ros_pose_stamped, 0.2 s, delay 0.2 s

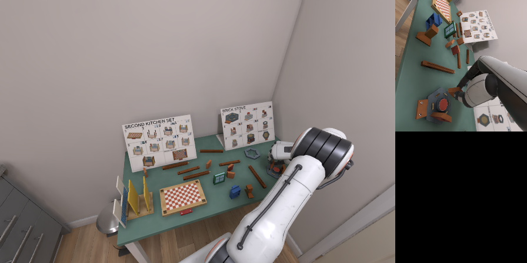R 369 -567 92, 33 -22 -92, 69 72 7, 0, tips 22 51 176, 23 78 179, 9 64 89, -14 61 80, -31 60 72. Base. Camera 17 113 797, 71 -36 -61, -45 -89 0
pose: {position: {x: 0.3685, y: -0.5666, z: 0.0922}, orientation: {x: 0.369, y: 0.907, z: -0.042, w: 0.198}}
gripper: {position: 0.0000}
thumb: {thumb_x: 0.0221, thumb_y: 0.0508, thumb_z: 0.1761}
index: {index_x: 0.0229, index_y: 0.0778, index_z: 0.1786}
middle: {middle_x: 0.0092, middle_y: 0.0644, middle_z: 0.0890}
ring: {ring_x: -0.0141, ring_y: 0.0609, ring_z: 0.0798}
little: {little_x: -0.0313, little_y: 0.0596, little_z: 0.0720}
base: {forward: 0.0000, left: 0.0000, turn_left: 0.000}

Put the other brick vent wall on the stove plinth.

pose: {position: {x: 0.3701, y: -0.5658, z: 0.0863}, orientation: {x: 0.371, y: 0.906, z: -0.046, w: 0.196}}
thumb: {thumb_x: 0.0247, thumb_y: 0.0650, thumb_z: 0.1715}
index: {index_x: 0.0256, index_y: 0.0622, index_z: 0.1729}
middle: {middle_x: 0.0091, middle_y: 0.0639, middle_z: 0.0891}
ring: {ring_x: -0.0145, ring_y: 0.0605, ring_z: 0.0800}
little: {little_x: -0.0305, little_y: 0.0591, little_z: 0.0723}
base: {forward: 0.0001, left: 0.0000, turn_left: 0.000}
